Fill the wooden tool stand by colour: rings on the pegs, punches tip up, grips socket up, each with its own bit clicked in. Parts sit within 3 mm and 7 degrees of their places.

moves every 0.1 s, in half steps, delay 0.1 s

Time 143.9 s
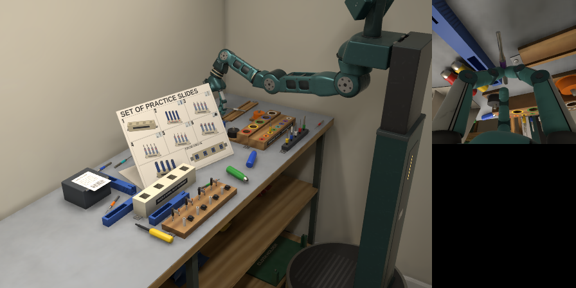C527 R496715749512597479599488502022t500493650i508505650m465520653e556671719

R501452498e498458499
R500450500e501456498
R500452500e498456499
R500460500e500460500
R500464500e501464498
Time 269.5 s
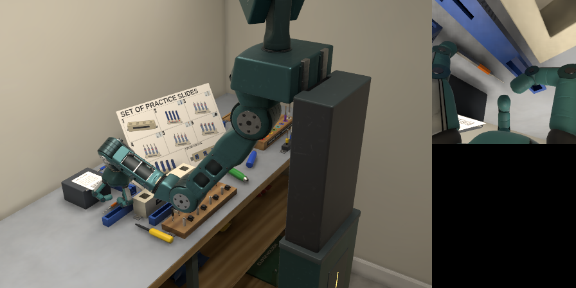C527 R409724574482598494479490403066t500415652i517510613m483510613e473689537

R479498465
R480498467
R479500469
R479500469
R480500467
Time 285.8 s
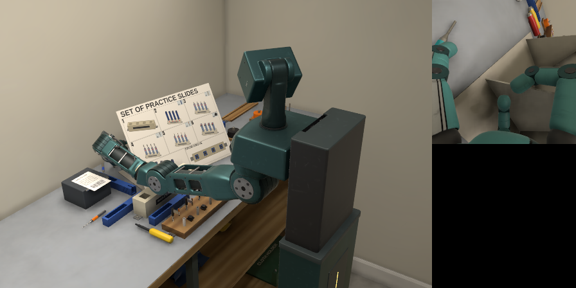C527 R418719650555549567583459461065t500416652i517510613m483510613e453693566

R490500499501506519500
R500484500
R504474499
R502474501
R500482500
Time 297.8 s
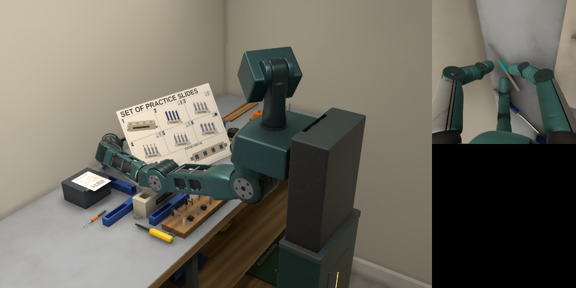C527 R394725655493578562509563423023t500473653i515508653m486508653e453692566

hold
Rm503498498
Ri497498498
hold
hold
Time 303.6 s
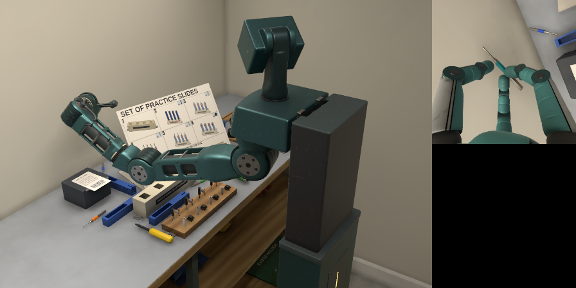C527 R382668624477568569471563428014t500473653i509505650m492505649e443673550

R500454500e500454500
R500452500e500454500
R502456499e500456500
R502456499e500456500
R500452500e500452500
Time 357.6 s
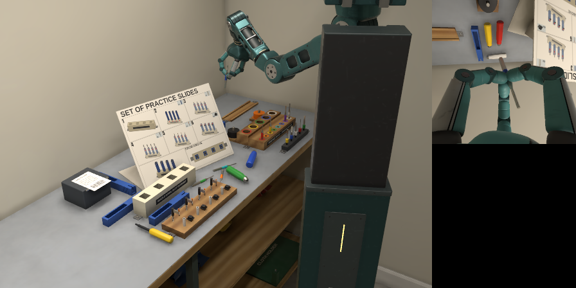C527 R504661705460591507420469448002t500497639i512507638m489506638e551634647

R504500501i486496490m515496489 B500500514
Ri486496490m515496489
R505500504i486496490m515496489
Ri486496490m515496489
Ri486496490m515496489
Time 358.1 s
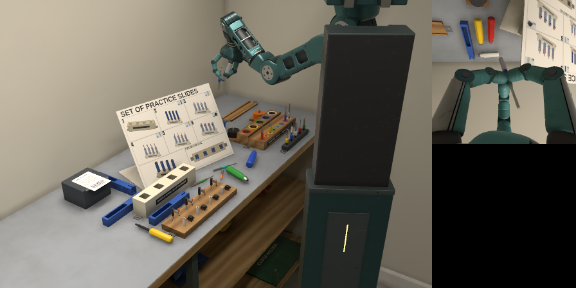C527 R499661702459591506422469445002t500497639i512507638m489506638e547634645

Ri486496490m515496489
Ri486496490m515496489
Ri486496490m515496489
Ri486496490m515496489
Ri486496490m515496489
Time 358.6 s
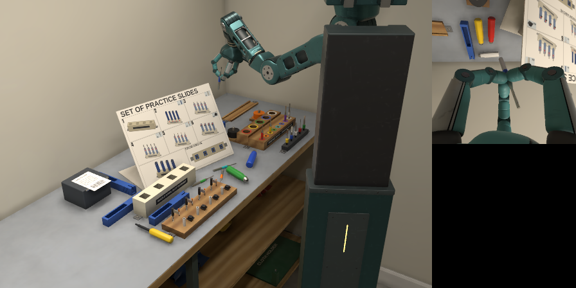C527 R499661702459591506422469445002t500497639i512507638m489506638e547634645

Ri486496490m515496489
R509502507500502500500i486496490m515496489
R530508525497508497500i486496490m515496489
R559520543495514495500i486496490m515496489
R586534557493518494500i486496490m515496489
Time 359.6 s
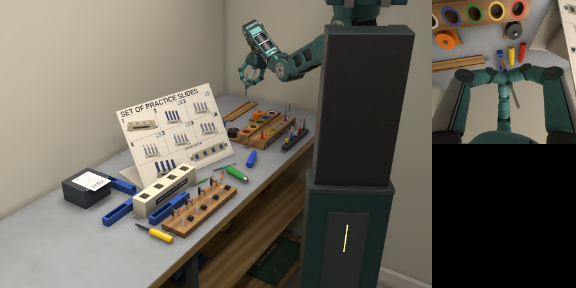C527 R530676718468595504411471465002t500497639i512507638m489506638e560635653

R609576520490516493500i486496490m515496489
R609580512490514493500i486496490m515496489
R607582503490514493500i486496490m515496489
R597580496491512493500i486496490m515496489
R575568492493508496500i486496490m515496489
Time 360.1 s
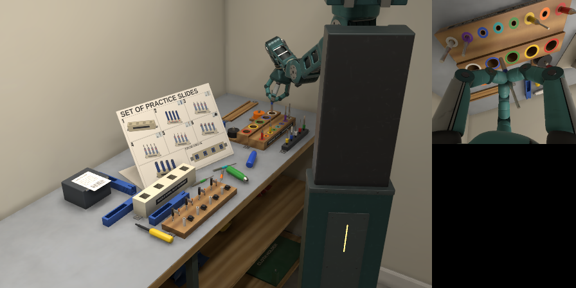C527 R558696722474596498405474481002t500497639i512507638m489506638e573639656

R548550492495504496500i486496490m515496489
R522526496i486496490m515496489
R506506500i486496490m515496489
Ri486496490m515496489
Ri486496490m515496489
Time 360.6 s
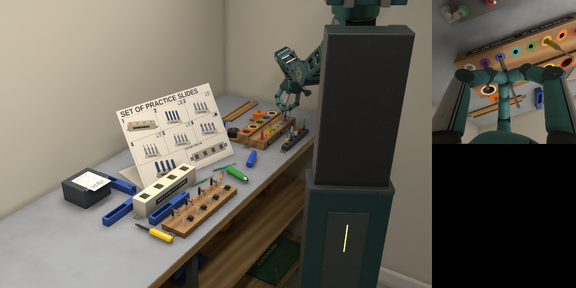C527 R567705720475597496405475484002t500497639i512507638m489506638e579640656

Ri486496490m515496489
R500500500i486496490m515496489
R500504500503502505500i486496490m515496489
R502506501505502512500i486496490m515496489
R502508501506500510500i486496490m515496489
R502510501503500505500i486496490m515496489
R500512500i486496490m515496489
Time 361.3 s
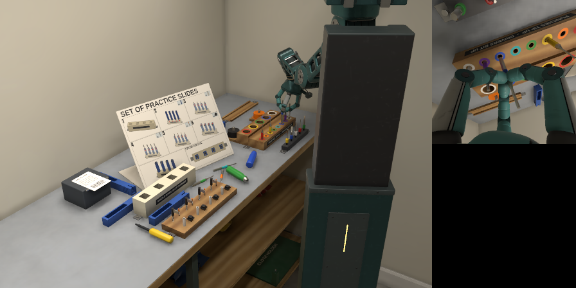C527 R567706720471596499406471484002t500497639i512507638m489506638e580643654

R500512500i486496490m515496489
R500512500i486496490m515496489
R500510500i486496490m515496489
R500510500i486496490m515496489
R500510500i486496490m515496489
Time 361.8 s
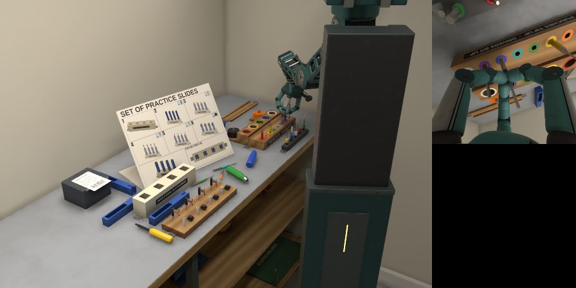C527 R566709721470595499406470484002t500497639i512507638m489506638e581643654

R500512500i486496490m515496489
R500512500i486496490m515496489
R500512500i486496490m515496489
R500512500i486496490m515496489
R500512500i486496490m515496489
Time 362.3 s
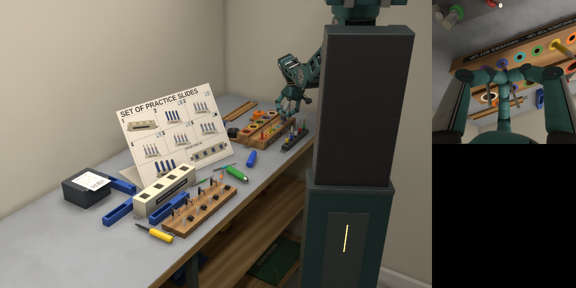C527 R566712720470595499406470484002t500497639i512507638m489506638e580642654

R501512498i486496490m515496489
R500512500i486496490m515496489
R500510500i486496490m515496489
Ri486496490m515496489
Ri486496490m515496489
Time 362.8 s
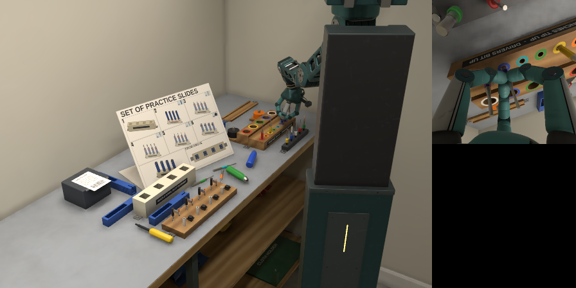C527 R566715720470595499406470484002t500497639i512507638m489506638e580642655

Ri486496490m515496489
Ri486496490m515496489
Rt500503498i490497493m510497493
Rt500501500i498499499m503499499
Rt500499500i501500500m499500500
Rt500498500i501501500m499501500
Rt500498500i502501500m498501500
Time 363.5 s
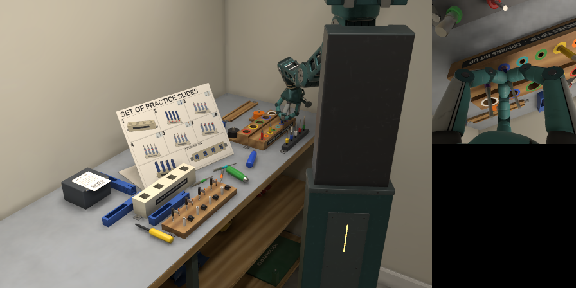C527 R566715720470595499406470484003t500497640i512507638m489506638e580642655

Rt500497500i503502500m497502500
Rt500489498i506503499m494503499
Rt500487498i507504499m493504499
Rt500490498i504503499m496502499
Ri501500500m500500499
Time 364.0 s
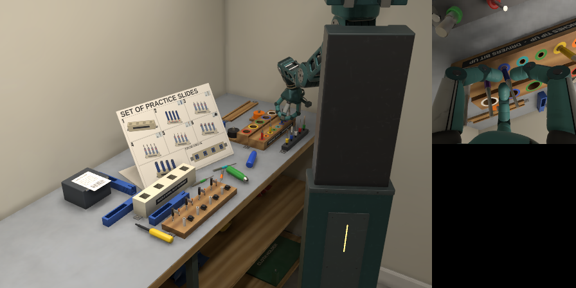C527 R566715720470595499406470484019t500486638i517510637m483510637e580642655

Rt500499499i498499500m502499499
Ri497498500
hold
hold
hold
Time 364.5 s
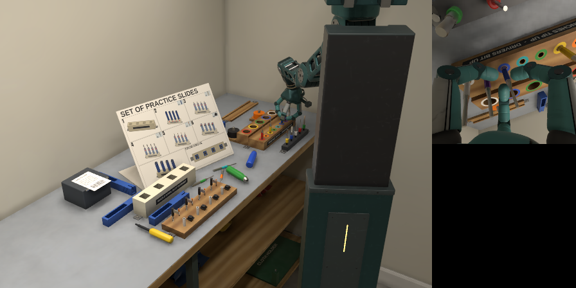C527 R566715720470595499406470484021t500482636i516509637m484509636e580642655

hold
R500490500t500499500i501501500m499500500
R500476500
R500458500t500499500
R500446500
R500434500
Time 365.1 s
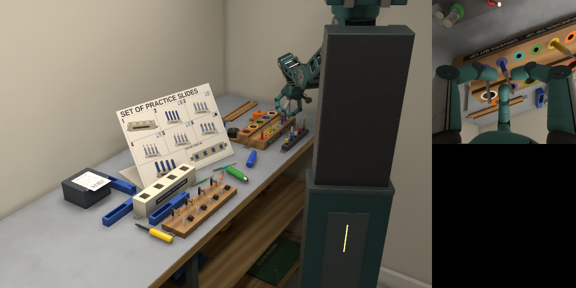C527 R566711720470595499406470484022t500481636i517510637m483510636e580643654

R495430495
R472438474502498499500
R443452445505496495500
R416468423506492493500
R400476412508486492500
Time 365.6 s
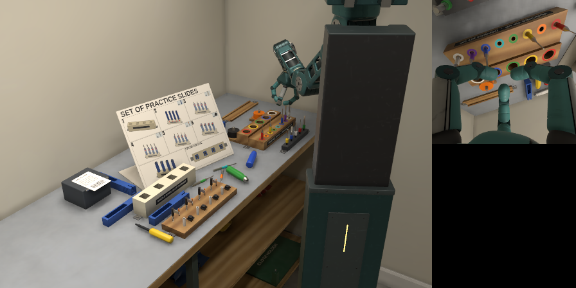C527 R561695716471596501406472482023t500480636i517510637m483510636e578647649

R389484413513478491500
R387490415519472493500
R392498412521470493500
R400504404519468491500
R410510396515468490500
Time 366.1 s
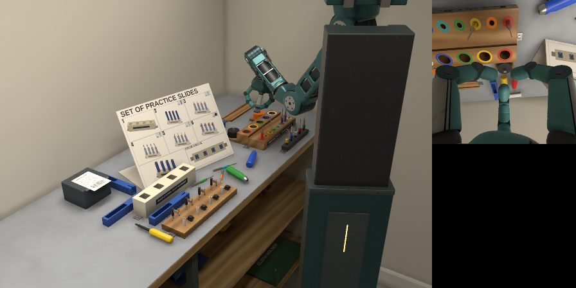C527 R532692691478597511410484459023t500480636i517510637m483510636e566657631

R421516389512468487500
R433524382511468484500
R442532378511466482500
R449540378514462481500
R453546379515456477500
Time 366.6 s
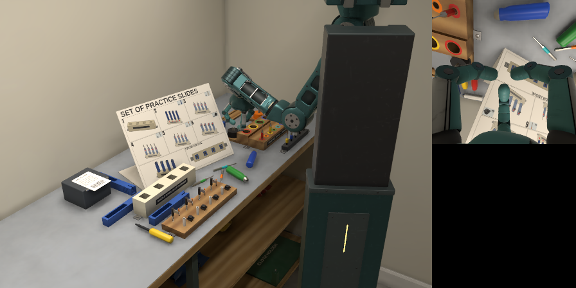C527 R513697662488598518426503433023t500480636i517510637m483510636e562663611

R452552381519450476500
R452558383522444475500
R452564389523440471500
R457568399521442469500
R468558429516454473500
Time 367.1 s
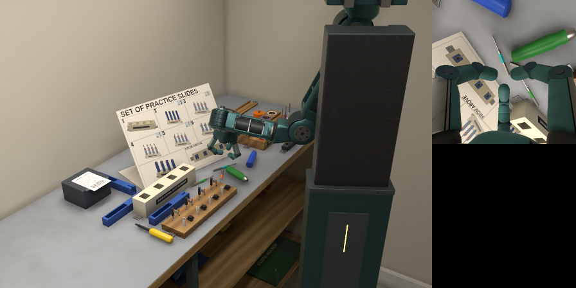C527 R502712633500594533468531411023t500480636i517510637m483510636e562665595

R478542459508470479500
R490522485
R497506497499496498500
hold
R502500501500500500500
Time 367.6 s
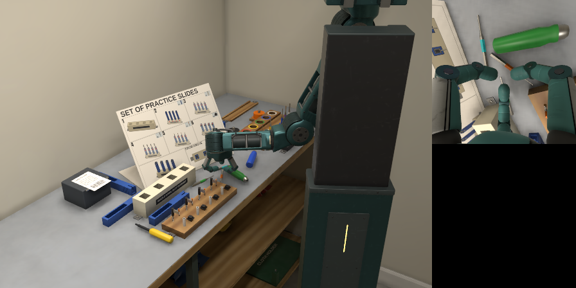C527 R498719625505592539489539409023t500480636i517510637m483510636e558664589

R500500500
hold
hold
R500504500500502500500
R500510500500504500500
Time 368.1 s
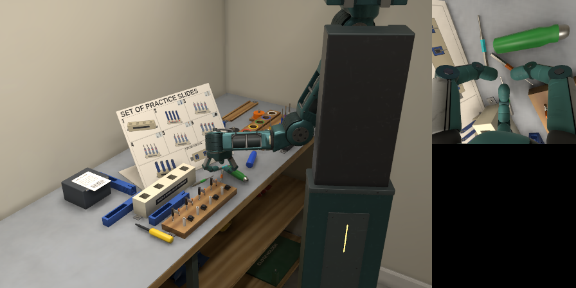C527 R498719625505592539489539409023t500480636i517510637m483510636e558664590

R498512499
R498512499
R500512500
R500512500
R500512500
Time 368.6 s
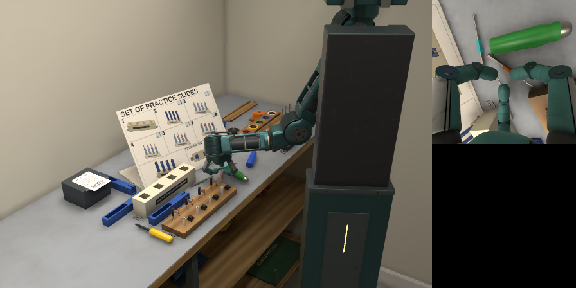C527 R498722625506592539488539409023t500480636i517510637m483510636e557663589

R500510500
R502512501
R500512500
R500512500
R500512500
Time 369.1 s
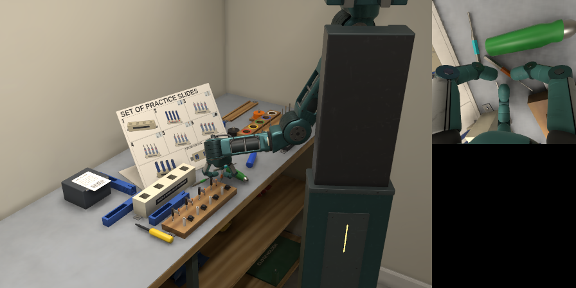C527 R498725625506592539488539409023t500480636i517510637m483510636e556663589

R500512500
R500512500
R500512500
R500512500
R500510500
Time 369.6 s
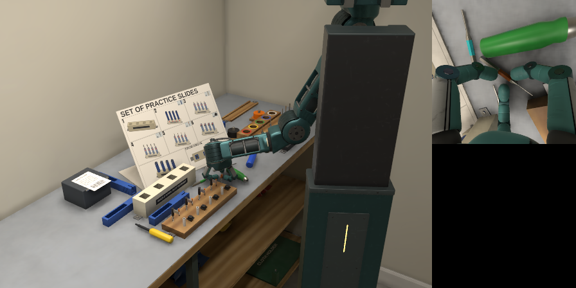C527 R498729625506592539488539409023t500480636i517510637m483510636e555662589

R500510500
hold
R500500500
hold
hold
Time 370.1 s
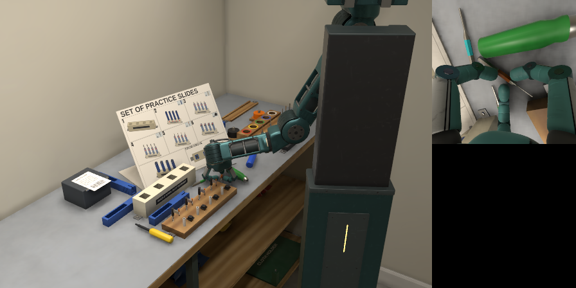C527 R498729625505592539488539409022t500480636i517510636m483510636e555662589

hold
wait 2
Rt500503500i498499501m502499501
Rt500505500i496498500m504498500
Rt500505500m504498500
Rt500504500i496497500m504497500
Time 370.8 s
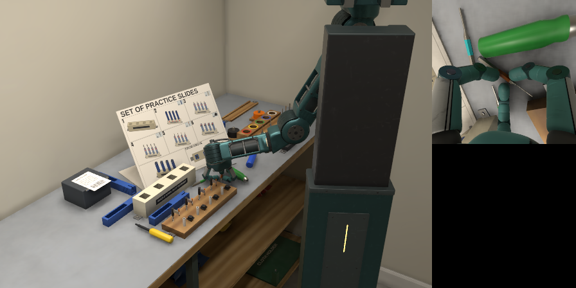C527 R497729625506592539488539409016t500484636i514508636m486508636e555662589

Rt500504500i496498500m504498500
Rt500504500i496498500m504498500
Rt500504500i500500499m504498500
R500500500t500504500i500500499m500500499
Rt500504500m500500499
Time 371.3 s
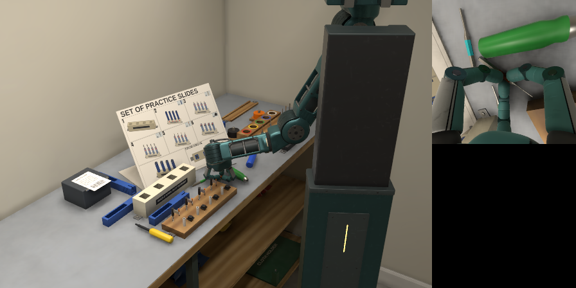C527 R498729625505592539488539409007t500490636i512507637m490506637e555662589

Rt500504500
Rt500504501
Rt500500499i497498498m503498498
Rt500501498i494496496m506497496
Rt500502497i492495494m508495494
Rt500502499i493496495m506496495
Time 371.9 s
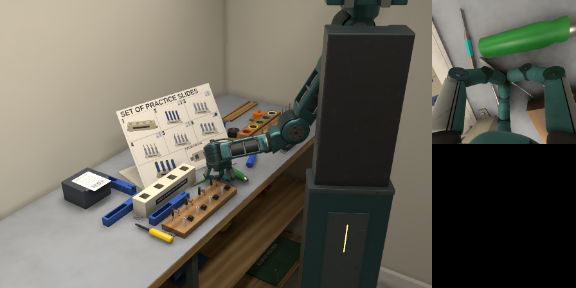C527 R498729625506592539488539409005t500494634i512507637m489506637e555662589

hold
hold
R502490501
R502480501
R502468501499500502500
R502456501
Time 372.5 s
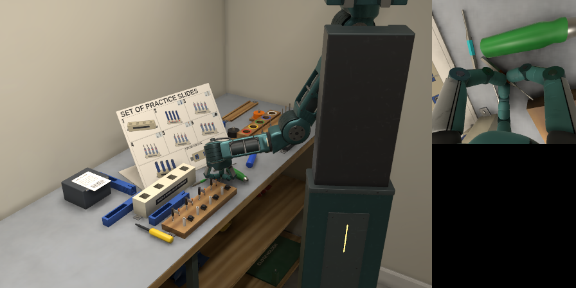C527 R498727625505592539488539409004t500495634i512507637m490506636e556663589

R502446501
R500442500
R500460500
Rm507496495
Rt500501499
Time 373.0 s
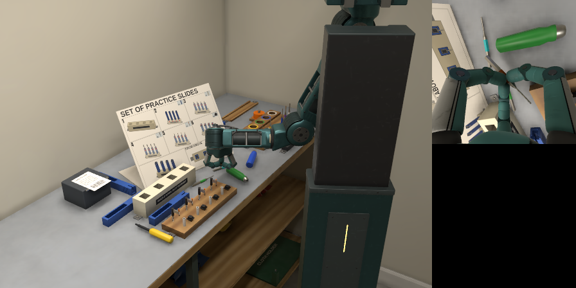C527 R498716625504592539488539409003t500495634i511507636m490506636e559664590

hold
Rt500492506
Rt500496505i496498497m504498497
Rt500503502
Rt500503502
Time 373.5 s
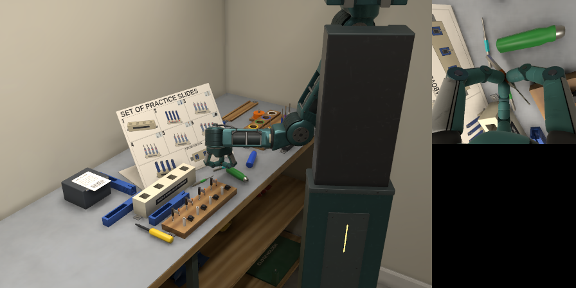C527 R498715625505592539488539409006t500490638i511507636m490506636e559664590

Rt500503502
Rt500503502
Rt500502502i497498498m503498498
hold
hold
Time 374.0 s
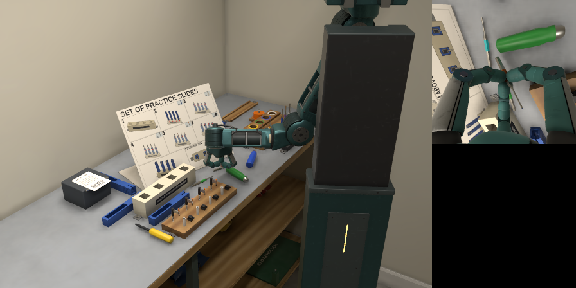C527 R498715625505592539488539409004t500495641i512507637m489506637e559664590

hold
R500484500t500507494
R500470500t500510491i494496495m507496495
R500474500t500511490i491495493m509495493
Rt500509492i490494493m510494493
